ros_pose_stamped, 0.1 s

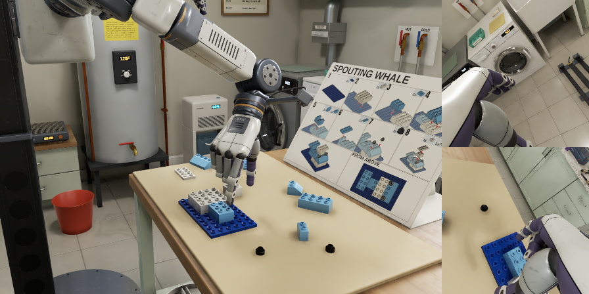R 277 -647 73, -1 1 -100, -81 -59 0, 53, tips 15 0 124, 15 93 125, 7 43 74, -10 41 66, -21 39 60. L 561 255 400, 0 0 -100, -100 0 0, 96, tips 15 12 123, 21 -106 124, 4 -106 125, -13 -107 122, -28 -104 102. Base. Camera -79 -1262 390, 43 85 -31, 89 -45 0
right_pose: {position: {x: 0.2767, y: -0.6473, z: 0.0734}, orientation: {x: -0.892, y: 0.453, z: 0.004, w: 0.001}}
right_gripper: {position: 0.0527}
right_thumb: {thumb_x: 0.0146, thumb_y: 0.0003, thumb_z: 0.1243}
right_index: {index_x: 0.0146, index_y: 0.0928, index_z: 0.1250}
right_middle: {middle_x: 0.0067, middle_y: 0.0431, middle_z: 0.0740}
right_ring: {ring_x: -0.0099, ring_y: 0.0407, ring_z: 0.0655}
right_little: {little_x: -0.0212, little_y: 0.0388, little_z: 0.0597}
left_pose: {position: {x: 0.5606, y: 0.2553, z: 0.4001}, orientation: {x: -0.708, y: 0.707, z: 0.000, w: 0.000}}
left_gripper: {position: 0.0960}
left_thumb: {thumb_x: 0.0151, thumb_y: 0.0120, thumb_z: 0.1231}
left_index: {index_x: 0.0211, index_y: -0.1057, index_z: 0.1242}
left_middle: {middle_x: 0.0040, middle_y: -0.1062, middle_z: 0.1253}
left_ring: {ring_x: -0.0125, ring_y: -0.1069, ring_z: 0.1215}
left_little: {little_x: -0.0281, little_y: -0.1044, little_z: 0.1022}
base: {forward: 0.0000, left: 0.0000, turn_left: 0.000}

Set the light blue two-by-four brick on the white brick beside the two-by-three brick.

right_pose: {position: {x: 0.3018, y: -0.6511, z: 0.0744}, orientation: {x: -0.940, y: 0.341, z: 0.000, w: 0.000}}
right_gripper: {position: 0.0526}
right_thumb: {thumb_x: 0.0147, thumb_y: 0.0004, thumb_z: 0.1243}
right_index: {index_x: 0.0146, index_y: 0.0930, index_z: 0.1250}
right_middle: {middle_x: 0.0067, middle_y: 0.0435, middle_z: 0.0735}
right_ring: {ring_x: -0.0099, ring_y: 0.0406, ring_z: 0.0652}
right_little: {little_x: -0.0210, little_y: 0.0388, little_z: 0.0597}
left_pose: {position: {x: 0.5605, y: 0.2553, z: 0.4000}, orientation: {x: -0.708, y: 0.707, z: 0.000, w: 0.000}}
base: {forward: -0.0001, left: 0.0000, turn_left: 0.000}
